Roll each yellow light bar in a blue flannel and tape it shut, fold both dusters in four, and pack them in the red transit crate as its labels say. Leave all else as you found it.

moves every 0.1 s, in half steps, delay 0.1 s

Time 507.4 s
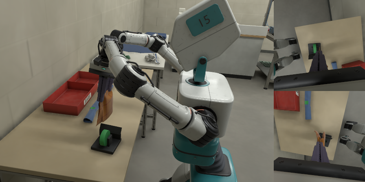C525 R470625518484598491597514478002e531576577 L463625489485599496403486522002e496571422

B499500456
B500500450
B500500445
R500500502 L500500502 B500500440
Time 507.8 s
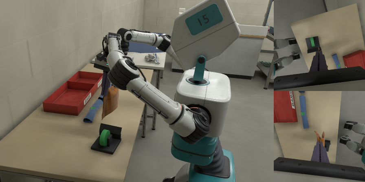C525 R478625536483598494592514463002e550576586 L467625508484599498408486536002e488571439

B500500436
B500500432
B500500428
B500500425
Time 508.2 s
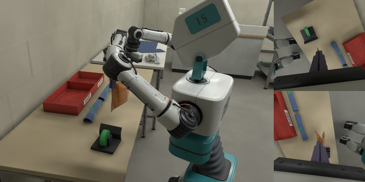C525 R492625557482598498583514446002e574576591 L476625532485599501417486554002e483571460

B500500423
B500500421
B500500419
B500500417
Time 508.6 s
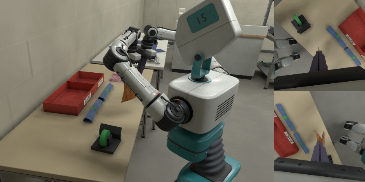C525 R511625575482598501570514430002e595576591 L490625554485599505430486570002e481571479

B500500417
L502500500 B500500417
B500500418
B500500419
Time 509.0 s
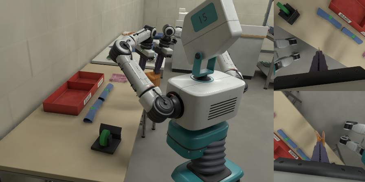C525 R542625592483598507546514413002e630576582 L516625578487599509453486587002e487571512

B500500420
B500500422
B500500425
B500500428
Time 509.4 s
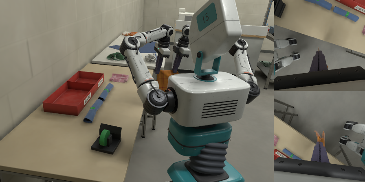C525 R572625599485598511524514404002e655576568 L543625592489599511476486596002e499571534

B500500431
B500500434
L498500500 B500500439
B500500444
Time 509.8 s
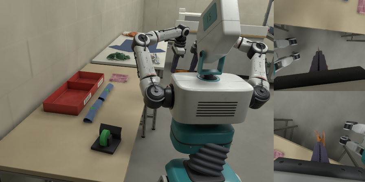C525 R598625599487598514503514401002e672576552 L568625598492599513497486599002e512571551

B500500449
B500500454
B500500460
B500500466
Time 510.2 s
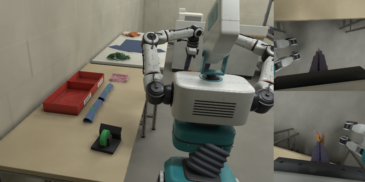C525 R616625596490598515488514402002e682576539 L587625600494599515512486598002e524571561

R498500500 B500500472
L498500500 B500500478
B500500484
R498500500 B500500491
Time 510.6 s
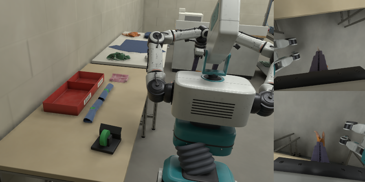C525 R626625593491598516480514403002e686576532 L596626599496599515520486597002e530571565

B501500497
L498500500 B505500500
R500500502 B511500500
B518500500
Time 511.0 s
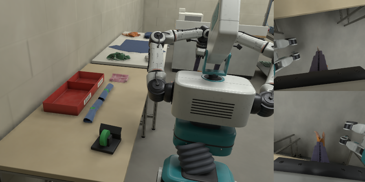C525 R627625594491598516479514403002e686576534 L598625600496599515521486597002e530571568

B525500500
B532500500
B538500500
B544500500
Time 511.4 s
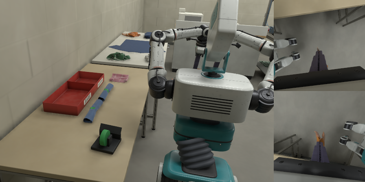C525 R629625606491598516479514403002e689576547 L600625612496599515521486597002e533571581

B549500500
B554500500
B558500500
B562500500
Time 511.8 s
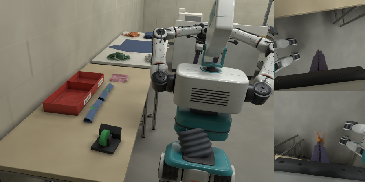C525 R634625628491598516479514403002e694576570 L605625634496599515521486597002e538571604

B565500500
B567500501
B569500501
B570500500
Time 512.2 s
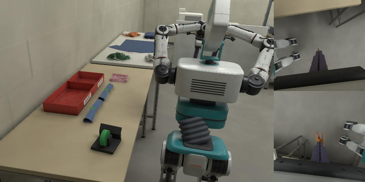C525 R640625657491598516479514403002e700576600 L611625663496599515521486597002e544571633

B570500500
B570500500
B569500500
B568500500
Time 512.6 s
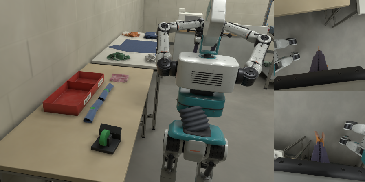C525 R647625687491598516479514403002e707576630 L617625694496599515521486597002e551571664

B565500500
B562500500
B558500500
B554500501
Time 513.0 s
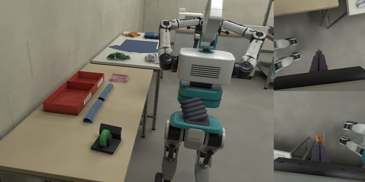C525 R652625715491598516479514403002e712576658 L623626722496599515521486597002e556571691

B550500501
B544500500
B538500500
L500498498 B532500500
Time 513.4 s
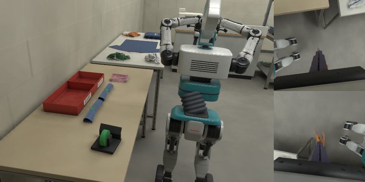C525 R656626735491598516479514403002e716576673 L627626741496599515521486597002e559571707

B526500500
B519500500
B513500500
hold
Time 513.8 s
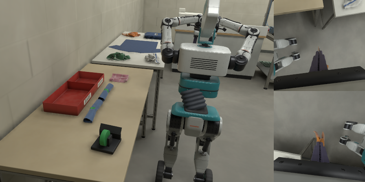C525 R659626747491598516479514403002e718576686 L630626753496599515521486597002e562571720

B501500502
B501500508
B502500515
B504500522
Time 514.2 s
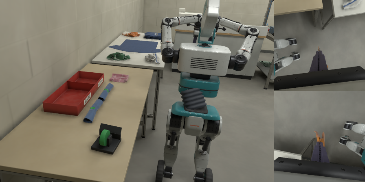C525 R657625748491598516481514403002e717576689 L628625754496599515519486597002e560571719

R498500500 B505500528
R498500500 L498500500 B506500534
B506500540
B507501545
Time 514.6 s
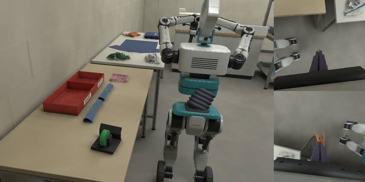C525 R646625754489598515490514402002e711576702 L617625757494599515510486599002e552571715

B508501551
R498500500 L498500500 B509500556
B509500561
R500500500500498500500 B510501565
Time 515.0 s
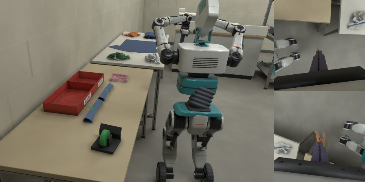C525 R626625760487598513506514401002e698576720 L596626758492599513494486599002e539571706

Re500494496 L498500500500498500500 B511501569
R498500500 L498500500 B511501573
B511501576
B512501578
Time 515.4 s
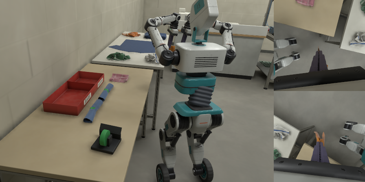C525 R598625764485598510528514405002e676576740 L570626755489599511472486595002e524571691

B512501580
B513501581
B513500582
B513500583
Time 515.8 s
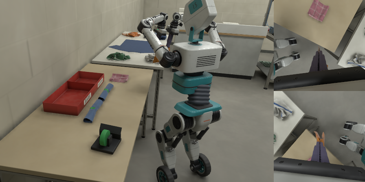C525 R566625760483598506551514415002e648576757 L541625745487599508449486585002e513571672

R500500500 B512501583
B512502582
B512501580
B512501579
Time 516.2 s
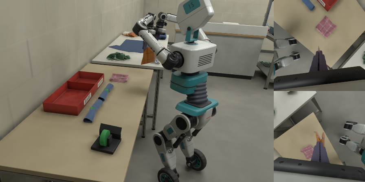C525 R539625750482598502568514428002e623576764 L518625730485599505432486572002e508571655

B512501577
B512501574
B511500570
B510500567
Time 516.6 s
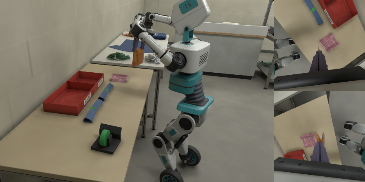C525 R511625731482598497585514449002e585576767 L496626706485599501415486551002e506571628

B510501563
B509501558
R500500500 B508500553
B507500548
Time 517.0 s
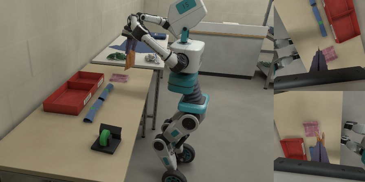C525 R495625713483598494593514466002e561576762 L484626685485599498407486534002e509571612

B507500542
B506500537
R500500502 L500500502 B505500531
B503500524
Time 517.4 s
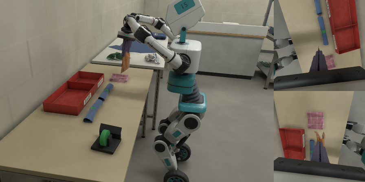C525 R486625701484598492596514477002e549576759 L479626672485599496404486523002e511571604

B502500517
R502500502 L500500502 B502500511
hold
hold
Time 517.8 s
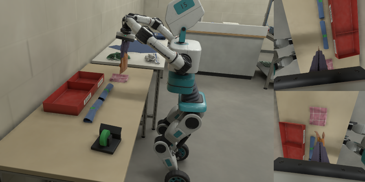C525 R483625695484598491598514483002e542576756 L478625666485599495402486517002e513571599

hold
hold
hold
hold
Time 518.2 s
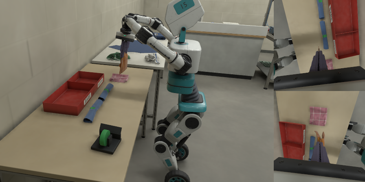C525 R483625695484598491597514483002e543576756 L478625666485599495403486517002e513571599

hold
hold
B501500500
B510500501
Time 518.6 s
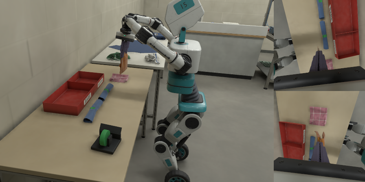C525 R483625695484598491597514483002e542576756 L478625666485599495403486517002e513571599

B525500502
B539500503
B546500503
B543500503
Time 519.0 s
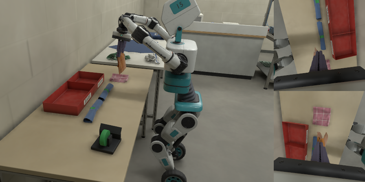C525 R474625696484598491597514483002e533576758 L468625667485599495402486517002e504571601

B532500502
B516500501
hold
hold
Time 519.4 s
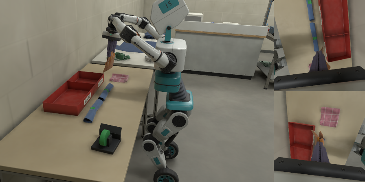C525 R458626698485598490598513484002e517576760 L453626669486599495402487516002e490571603

hold
hold
hold
hold
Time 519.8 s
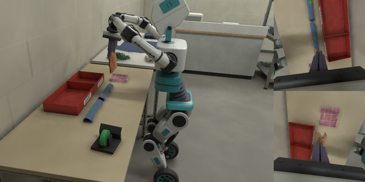C525 R459625698484598491598514484002e518576760 L454625668485599495402486516002e491571602

hold
hold
hold
hold
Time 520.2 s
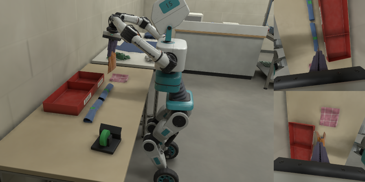C525 R459625698484598490598514484002e518576760 L454625668485599495402486516002e491571602

hold
hold
hold
hold
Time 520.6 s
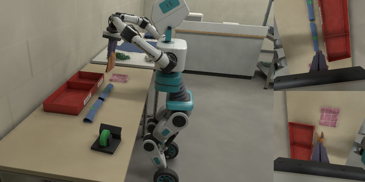C525 R459625698484598490598514484002e518576760 L454625668485599495402486516002e491571602

hold
hold
hold
hold
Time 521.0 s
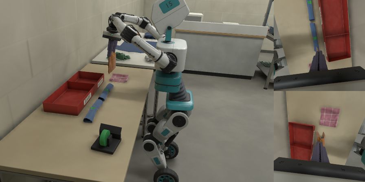C525 R459625698484598490598514484002e518576760 L454625668485599495402486516002e491571602

hold
hold
hold
hold
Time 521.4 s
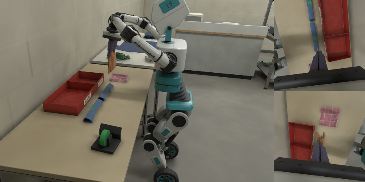C525 R459625698484598490598514484002e518576760 L454625668485599495402486516002e491571602

hold
hold
hold
hold
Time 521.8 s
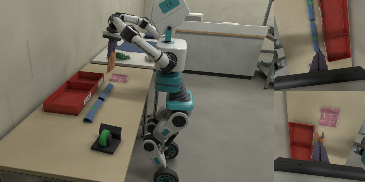C525 R459625698484598490598514484002e518576760 L454625668485599495402486516002e491571602

hold
hold
hold
hold
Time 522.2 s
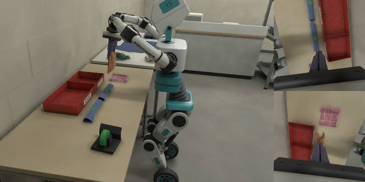C525 R459625698484598490598514484002e518576760 L454625668485599495402486516002e491571602

hold
hold
hold
hold
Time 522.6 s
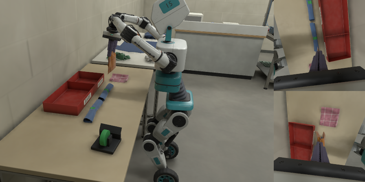C525 R459625698484598490598514484002e518576760 L454625668485599495402486516002e491571602

hold
hold
hold
hold
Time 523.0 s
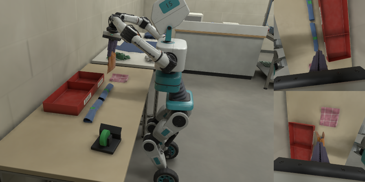C525 R459625698484598490598514484002e518576760 L454625668485599495402486516002e491571602

hold
hold
R470504502500500506500 L472504502500500506500
R440508504503500512500 L442508504503500512500
